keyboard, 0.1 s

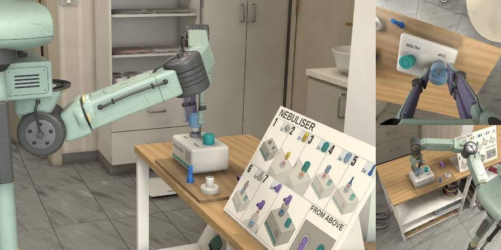R 31 471 1842, 0 100 0, -62 0 78, 38. Camera 624, 0 26 97, 100 -2 0

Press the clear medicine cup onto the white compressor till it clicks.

> f2 x11
